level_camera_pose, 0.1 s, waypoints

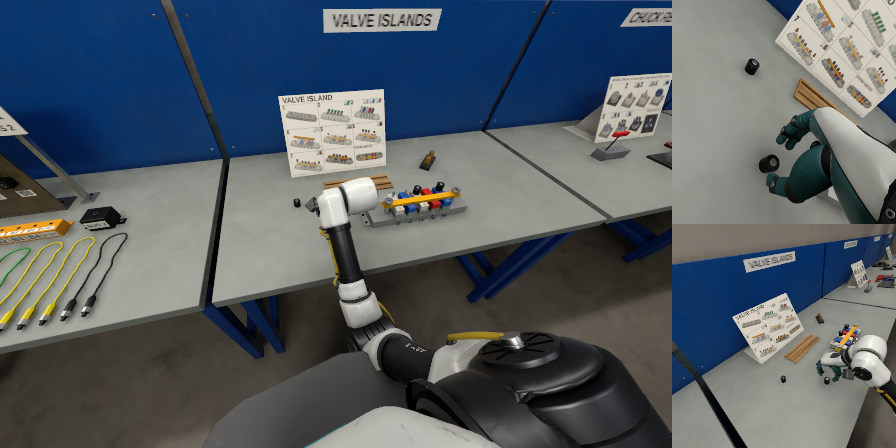R 17 516 469, 0 100 0, -22 0 98, 40, tips 15 19 124, 24 74 125, 7 75 125, -10 40 66, -21 39 60. Base. Head -23 46. Camera 571, 1 74 67, 100 -2 0
R504629367500600500478500598040t500500500i500500500m500500500r500500500l500500500 B500500500 E500500

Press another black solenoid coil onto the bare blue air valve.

R505633368500600500478500598040t500499500r500500499
